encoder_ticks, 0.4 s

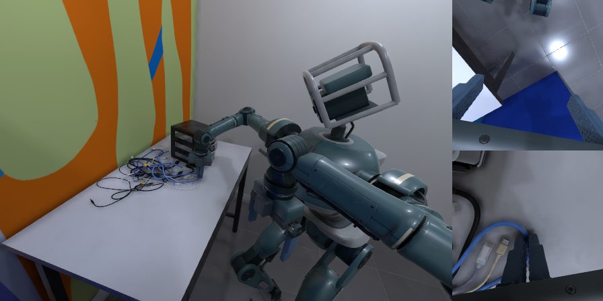R joints 89 104 -102 120 84 -79 -38, 281 -468 21, 0 0 -100, -82 57 0, 6. L joints 113 39 -87 113 -66 98 -103, 368 124 240, 0 0 -100, 0 100 0, 110. Torso joints 259. Camera 658 380 618, -47 -77 -43, -87 47 10
3058,3228,887,3415,3000,1154,1616,6,3339,2491,1056,3339,1297,3168,875,110,259

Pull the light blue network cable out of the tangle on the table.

3064,3151,933,3486,3010,1103,1847,5,3339,2490,1056,3339,1297,3168,875,110,259
